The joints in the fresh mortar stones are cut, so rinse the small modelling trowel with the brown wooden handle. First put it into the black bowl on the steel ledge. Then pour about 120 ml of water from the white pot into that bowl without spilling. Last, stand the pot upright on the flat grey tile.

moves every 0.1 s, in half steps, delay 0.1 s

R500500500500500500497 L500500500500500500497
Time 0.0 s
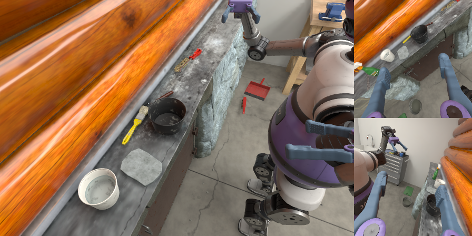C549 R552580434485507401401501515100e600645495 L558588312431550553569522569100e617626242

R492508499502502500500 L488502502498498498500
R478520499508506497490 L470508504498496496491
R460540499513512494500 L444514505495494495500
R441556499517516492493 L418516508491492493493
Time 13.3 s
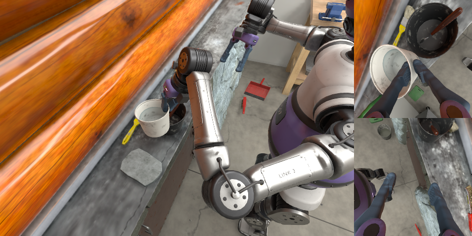C549 R546618420462588472442500581069e593611498 L486624371459590513584532544003e522609294

L546504545485514494500e493454539
L535504534489512495500e498460529
L523502521494508497500e499472522
R500500500 L514500512496504499500e500482514
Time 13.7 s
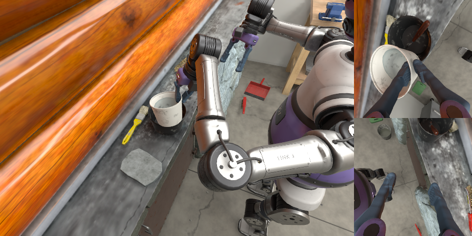C549 R546618420462588472442500581069e593611498 L496625381465593507589531533003e520599302

Le501490506
hold
hold
hold
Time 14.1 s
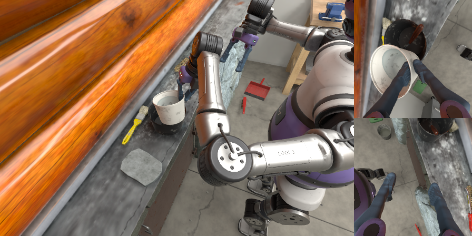C549 R546618420462588472442500581069e593612498 L498626383467594506591530529003e520597304

hold
hold
hold
hold
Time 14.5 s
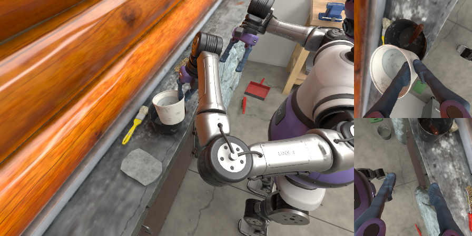C549 R546618420462588472442500581069e593611498 L498626383467594506591530529003e520597303

hold
hold
hold
hold
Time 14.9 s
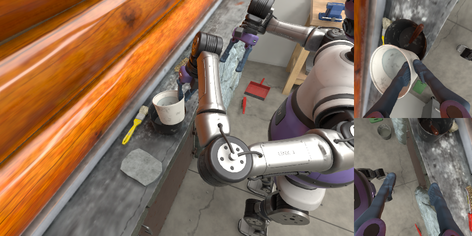C549 R546618420462588472442500581069e593611498 L498626383467594506591530529003e520597303

L502500502494502501500
L502502504488504500500e500482514
L503504506484502498500e503466520
L501504506481500494500e504460528
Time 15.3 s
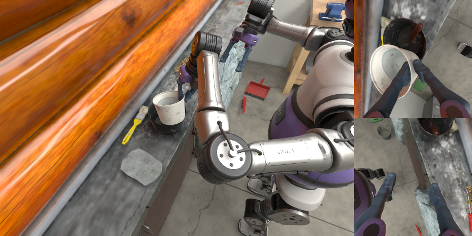C549 R546618420462588472442500581069e593611498 L499626383467595502591531527003e520595305

L499506506479500493500e503466536
L499508506477500493500e503466542
L499506506477500493500e505466542
L499502504481500494500e509466537
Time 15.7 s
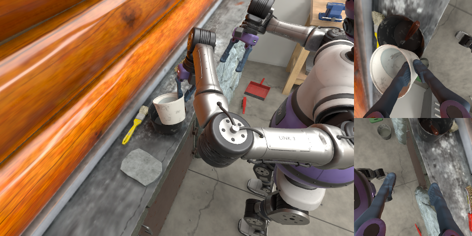C549 R546618420462588472442500581069e593611498 L498628385473595487593529522003e521588313

L499500504485502496500e508474529
L500498502488502498500e507480523
L500496500492500499500e506482517
L500498500494500499500e505484511
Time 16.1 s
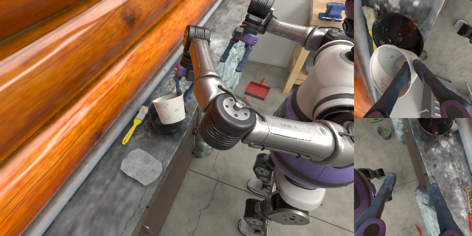C549 R546618420462588472442500581069e593611498 L498629386477594476595527518003e522582320

L500498502496500499500e505484509
L500498502496500501500e507482509
L500498500494500499500e507486511
L500496500494500499500e506486513
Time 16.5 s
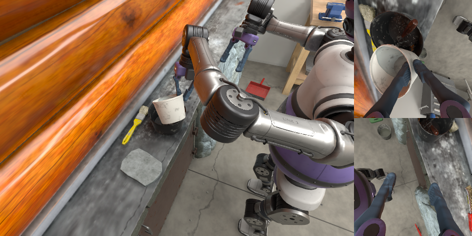C549 R546618420462588472442500581069e593611498 L498629386479594473595526517003e523579322

L500498502494500499500e506486513
L500498502492500499500e508484515
L500498502492500499500e508486517
L500496502492500499500e508486517
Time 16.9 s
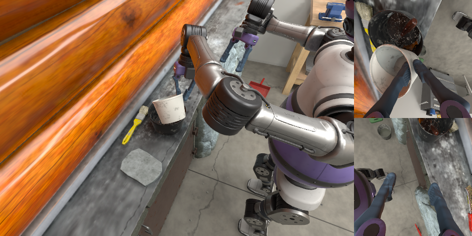C549 R546618420462588472442500581069e593611498 L498629386481593469595525516003e525576325

L500496502492500499500e508488517
L500498500492500499500e508488517
L500498502494500499500e508488517
L500498502494500497500e508488517
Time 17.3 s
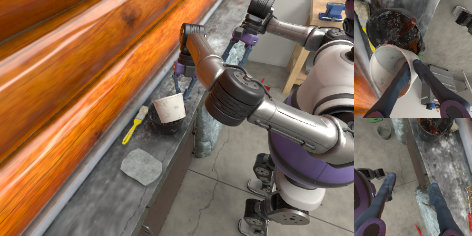C549 R546618420462588472442500581069e593611498 L498629386482591463596524515003e526573329

L500498502492500497500e508488519
L500498502492500499500
L500498502494500499500e506494515
L500500500494500499500e506496513
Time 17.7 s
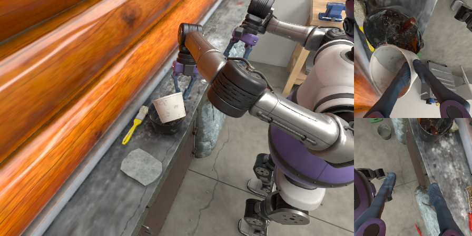C549 R546618420462588472442500581069e593611498 L498629387485590458596523514003e528572333

hold
L500498502496500501500
L500498502500500500500
L500500500502500502500
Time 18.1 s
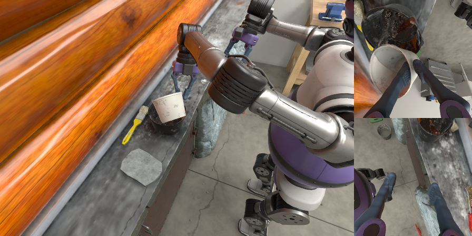C549 R546618420462588472442500581069e593611499 L498629387486588455597522513003e528571335

L500498498509500505500
L502496498515500506500
L503496496519500508500
L503498494521500509500
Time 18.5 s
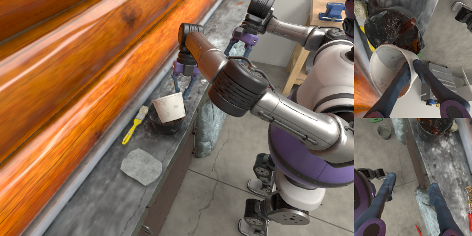C549 R546618420462588472442500581069e593611498 L498629387483591462596524514002e528571331

L501498494526500511500
L501496496528500513500
L503492494528500513500
L505488491530500512500e501510431
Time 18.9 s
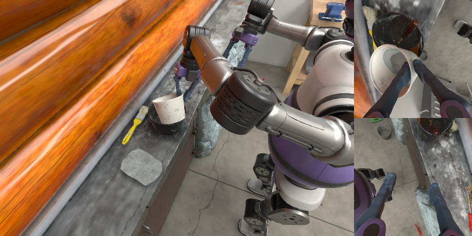C549 R546618420462588472442500581069e593611498 L498629385476595480594528519002e528570318

L503484494530498512500
L501486494530498512500
L503490494530500512500
L505494491530502512500
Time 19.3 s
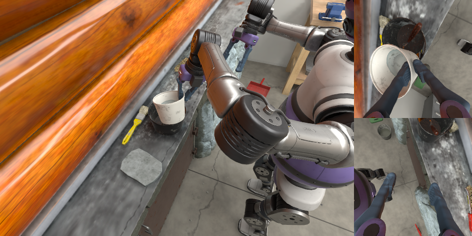C549 R546618420462588472442500581069e593611499 L499626384468595499591531526002e529572303

L503494492528500513500
L503496494523500509500
L503498496517500506500
L502500498511500505500
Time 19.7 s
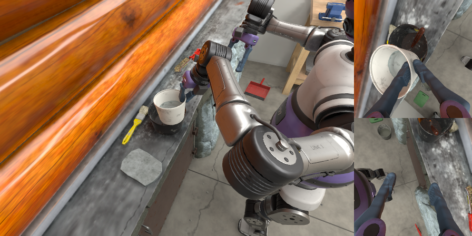C549 R546618420462588472442500581069e593611498 L499625382460589520589533533002e531576290

hold
L500498500
hold
hold
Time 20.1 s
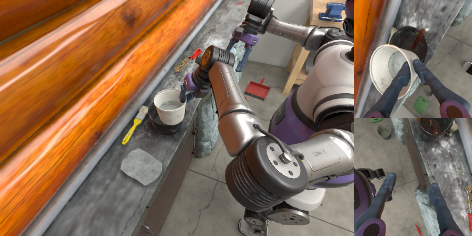C549 R546618420462588472442500581069e593611498 L500625382458587526588532535002e532578288

L500498500500500502500
hold
hold
hold
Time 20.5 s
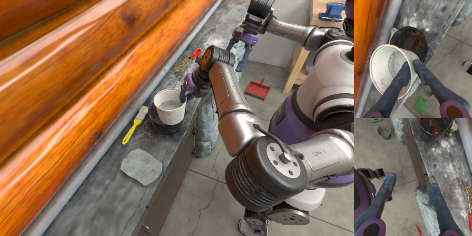C549 R546618420462588472442500581069e593611498 L499625382457586526588533535002e532578288

hold
hold
hold
hold
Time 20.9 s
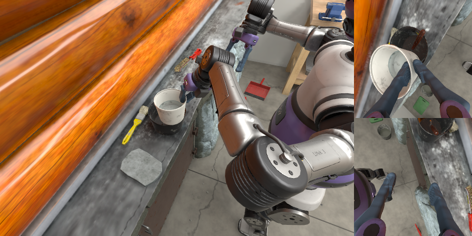C549 R546618420462588472442500581069e593611498 L499625382457587526588533535002e532578288

hold
hold
hold
hold
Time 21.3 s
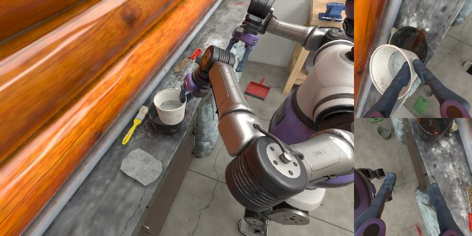C549 R546618420462588472442500581069e593611498 L499625382457587526588533535002e532578288

hold
hold
hold
hold
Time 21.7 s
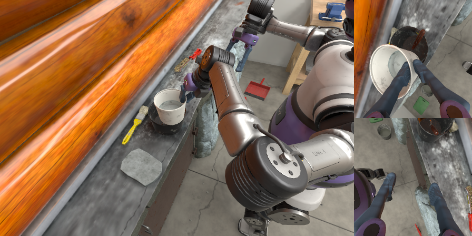C549 R546618420462588472442500581069e593611498 L499625382457587526588533535002e532578288

L495498495500498502500
L488498485500496502500
L478498473500492502500
L469498462500486502500
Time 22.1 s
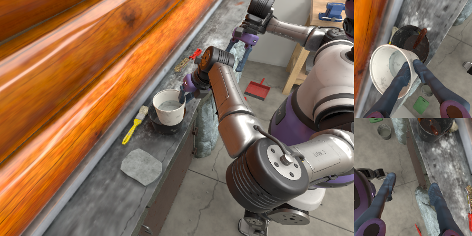C549 R546618420462588472442500581069e593611498 L498625380457586526587533536002e532578287

L457500451502482502500e513508472
L448498442502480502500e514510468
L444496437502480502500e514514468
L443500435502478504500
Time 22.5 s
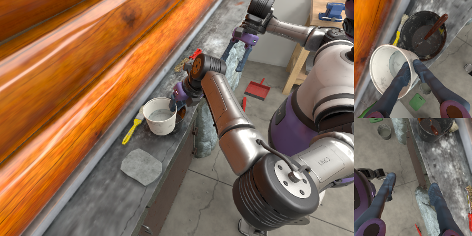C549 R546618420462588472442500581069e593611499 L489625370453586522582533547002e534581280

L445502436502478504500
L446506438500478502500
L450516444500478502500
L460528453502480504500
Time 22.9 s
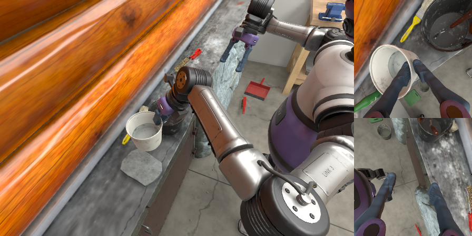C549 R546618420462588472442500581069e593611498 L477626356449585515572533561002e537585274

L472542467502484504500
L483554478500488502500e499510496
L493558489500492502500
L498556498500494502500
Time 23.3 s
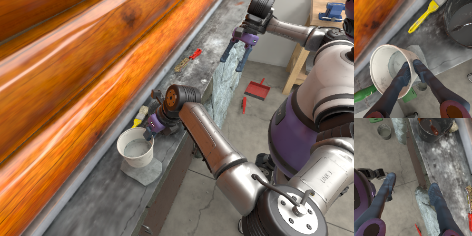C549 R546618420462588472442500581069e593611498 L470635348446584510563533570002e537589272

L500550500500494500500
L502538500
L502524500
L502512500
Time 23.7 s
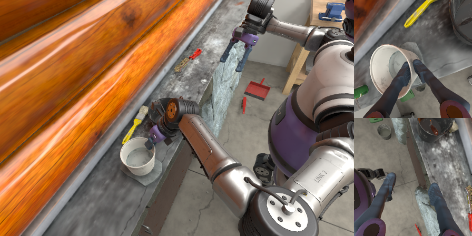C549 R546618420462588472442500581069e593611498 L469647347446584508561532573002e536592272

L500504500
hold
hold
hold
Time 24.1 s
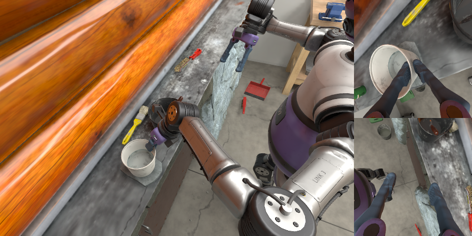C549 R546618420462588472442500581069e593611498 L469648347446584508561532573002e536593272

hold
hold
L500500500
hold
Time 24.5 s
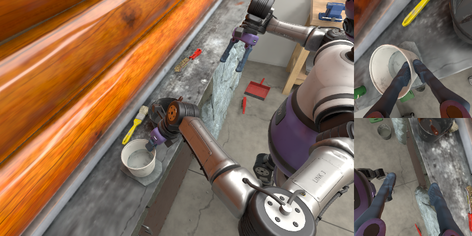C549 R546618420462588472442500581069e593611498 L469648347446584508561532573002e536593272

hold
L500502500500500500524
hold
hold
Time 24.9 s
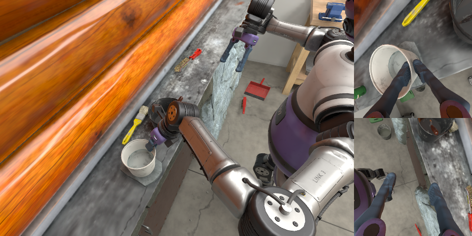C549 R546618420462588472442500581069e593611498 L469649347446584508561532573004e536593272

hold
hold
hold
L502492500
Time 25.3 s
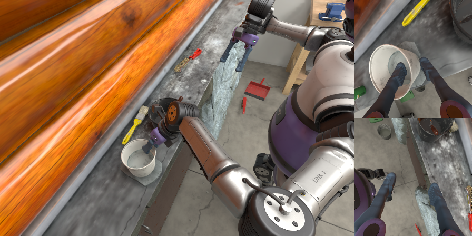C549 R546618420462588472442500581069e593611498 L469649347446584508561532573030e536593272

L504478499
L508464499500500500503
L510450499
L516438498500500500517
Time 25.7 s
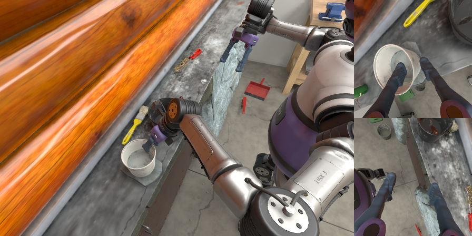C549 R546618420462588472442500581069e593611498 L470644347446584508561532573030e536592272

L524428497e513476494
L528426496500500500533e515474494
L528428496e513478494
L522440497500500500534
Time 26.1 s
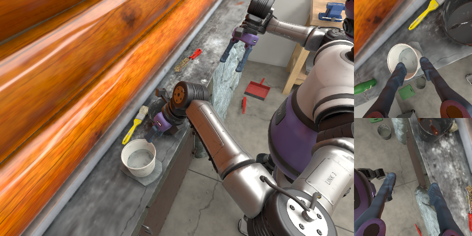C549 R546618420462588472442500581069e593611498 L475629347446583508561532573036e539587270

L516458498
L510478499
L502490500
hold
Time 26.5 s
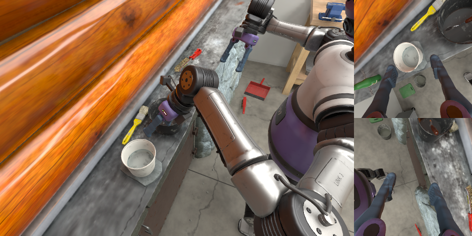C549 R546618420462588472442500581069e593611498 L479620346446583508561532573070e541585269

hold
hold
hold
hold
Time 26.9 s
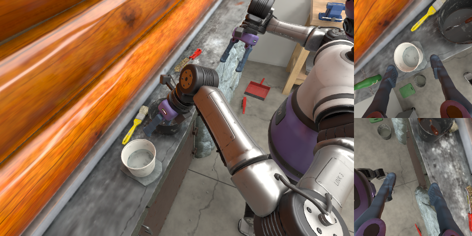C549 R546618420462588472442500581069e593611498 L479619346446583508561532573070e541585269

hold
hold
hold
hold
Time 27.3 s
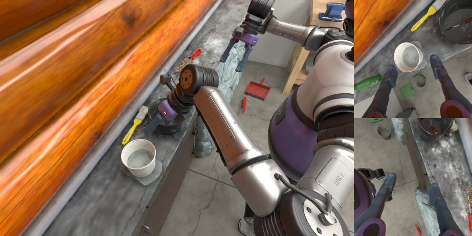C549 R546618420462588472442500581069e593611498 L479619346446583508561532573070e541585269

hold
hold
hold
hold
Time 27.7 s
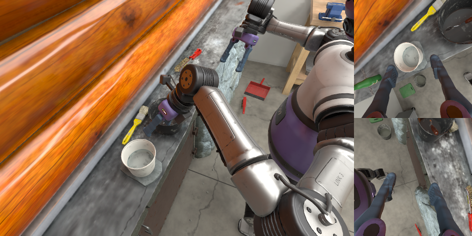C549 R546618420462588472442500581069e593611498 L479619346446583508561532573070e541585269

hold
hold
hold
hold
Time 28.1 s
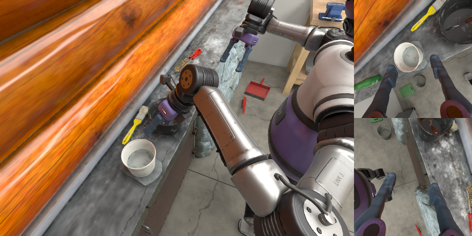C549 R546618420462588472442500581069e593611498 L479619346446583508561532573070e541585269

done
